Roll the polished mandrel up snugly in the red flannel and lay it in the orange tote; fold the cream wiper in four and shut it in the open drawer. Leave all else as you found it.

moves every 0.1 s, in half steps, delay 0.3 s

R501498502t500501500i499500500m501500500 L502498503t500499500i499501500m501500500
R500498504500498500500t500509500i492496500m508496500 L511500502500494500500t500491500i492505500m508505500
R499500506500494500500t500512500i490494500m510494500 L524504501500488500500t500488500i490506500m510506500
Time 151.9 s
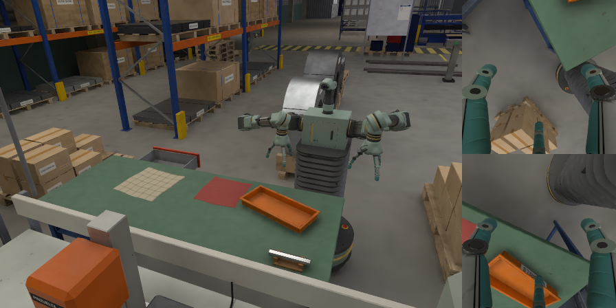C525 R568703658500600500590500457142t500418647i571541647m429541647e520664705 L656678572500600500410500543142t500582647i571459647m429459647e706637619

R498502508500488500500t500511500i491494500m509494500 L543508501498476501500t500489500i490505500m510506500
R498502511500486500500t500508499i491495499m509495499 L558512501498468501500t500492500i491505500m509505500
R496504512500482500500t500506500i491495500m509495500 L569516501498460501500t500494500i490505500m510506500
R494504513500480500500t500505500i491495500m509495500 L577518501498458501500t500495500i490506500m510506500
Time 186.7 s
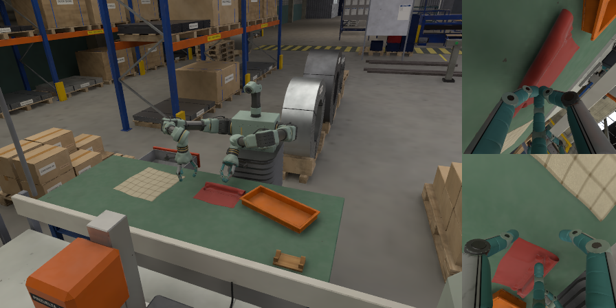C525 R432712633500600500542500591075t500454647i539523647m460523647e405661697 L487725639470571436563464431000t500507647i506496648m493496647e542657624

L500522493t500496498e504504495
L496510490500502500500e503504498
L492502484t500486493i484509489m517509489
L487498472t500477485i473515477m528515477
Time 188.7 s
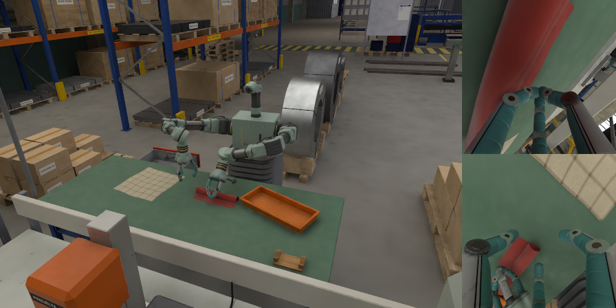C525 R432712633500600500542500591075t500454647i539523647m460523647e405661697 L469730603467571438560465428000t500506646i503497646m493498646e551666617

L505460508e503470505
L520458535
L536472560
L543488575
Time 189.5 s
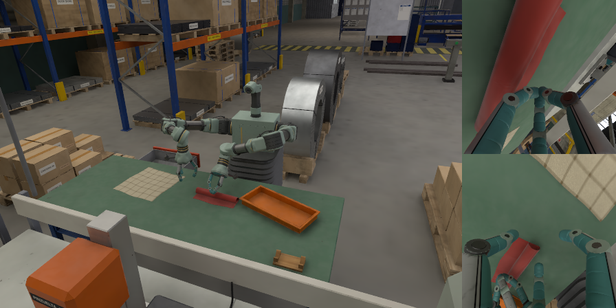C525 R432712633500600500542500591075t500454647i539523647m460523647e405661697 L473725612467571437560464428000t500506646i504496646m494498646e551656619

L510498515t500497498i496502497m503502497
Lt500498498
Li496502498
Lm504503498
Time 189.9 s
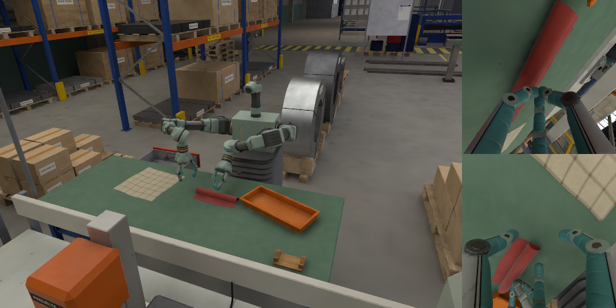C525 R432712633500600500542500591075t500454647i539523647m460523647e405661697 L477725619467571437560464428000t500506646i504496647m493497647e550655620

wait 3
L501496502
hold
hold
L503510501500502500500
L503524498500506500500
L502530496
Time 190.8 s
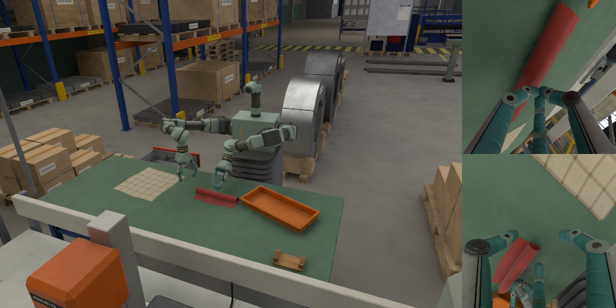C525 R432712633500600500542500591075t500454647i539523647m460523647e405661697 L477725620467571437560464428000t500508646i505495647m492497647e549655620

L501524494m505503497
L497512492
L493500488t500492496i490506494m510506494
L489494479t500482490i479513484m522512485e503504498
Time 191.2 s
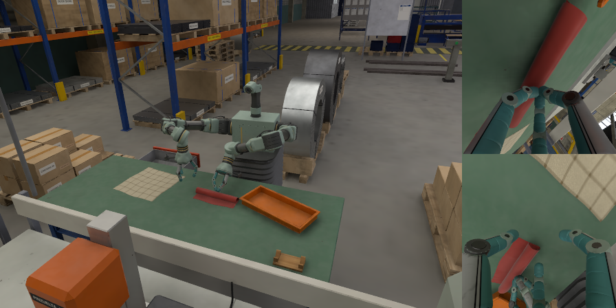C525 R432712633500600500542500591075t500454647i539523647m460523647e405661697 L477729619466571438558464427000t500508646i505495647m492497647e550658619

L485494472t500473482i470518472m532517473e505502497
L481494462i470518471m532517472
L478496457i470518472
L472498449
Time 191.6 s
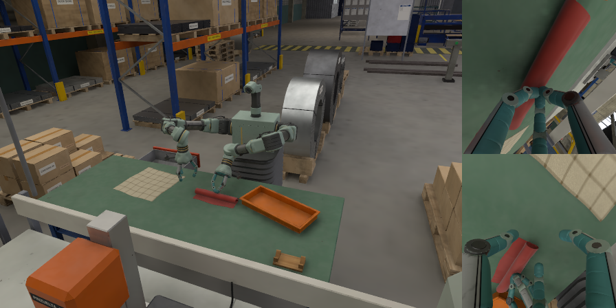C525 R432712633500600500542500591075t500454647i539523647m460523647e405661697 L475729615466571438558464427000t500506646i503496646m493498646e550659619

L468500442t500474483i471519473m532516473
L465504437
L463506434
L464510435t500473482i471519472
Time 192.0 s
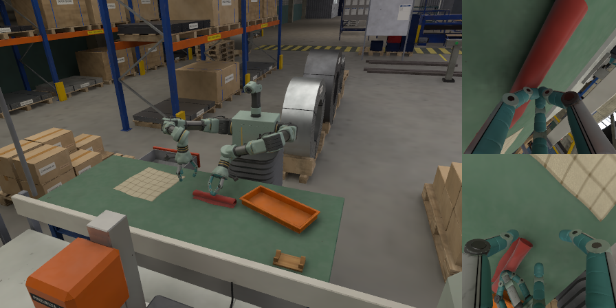C525 R432712633500600500542500591075t500454647i539523647m460523647e405661697 L470728607466571438558464427000t500506646i502496645m493499646e551661618

L465514437
L468514442m533516472
L472512449e482528505
L479510459e484522505
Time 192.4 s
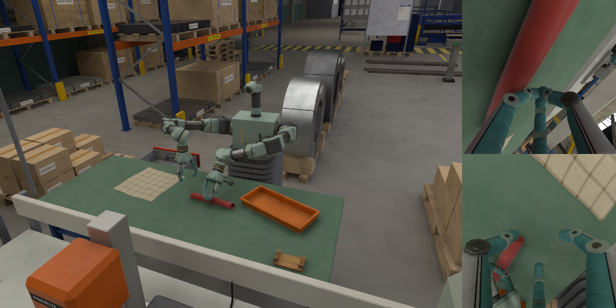C525 R432712633500600500542500591075t500454647i539523647m460523647e405661697 L463729594466571439558464427000t500506646i502496646m493498646e549666618

L484510467
L487512475
L490508480
L493500485
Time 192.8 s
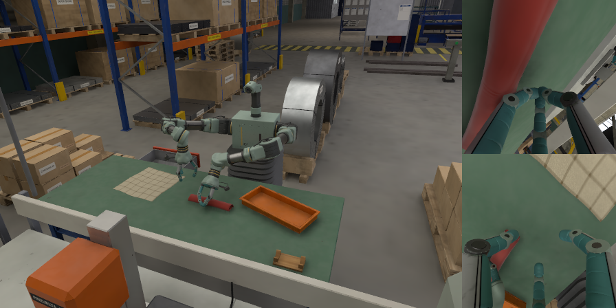C525 R432712633500600500542500591075t500454647i539523647m460523647e405661697 L459731586466571439558465427000t500505646i503496646m493498646e547669618

L496488493t500475482i471520472m532516473
L499464498t500489491i484512485m519509485
L503444501498502501500t500518500i513495499m491492499
L514442503504510495500t500537501i534483501m470480501
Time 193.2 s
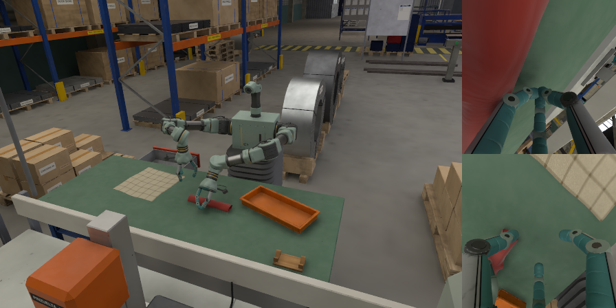C525 R432712633500600500542500591075t500454647i539523647m460523647e405661697 L457731583466571439558464427000t500505646i503496646m493498646e545671619

R504498500 L522454505509520487500t500533502i532483502m471481502
R508500495 L529472505512528481500t500526500i528485501m474484501
R511500488500502500500 L534482505512532478500t500511499
R517502482 L535490506513534475500
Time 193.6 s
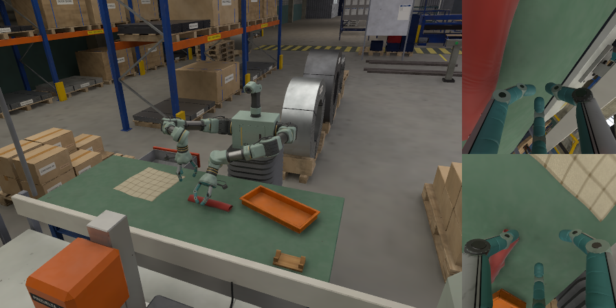C525 R432712633500600500542500591075t500454647i539523647m460523647e405661697 L458723583465573442553464423049t500535647i526485647m473484647e548665618

R519504478 L536492508515534474500
R523506473500502500500 L534492509515536474500m499500500
R526506470500504500500 L536492508515536474500
R528506466 L536492508515536474500
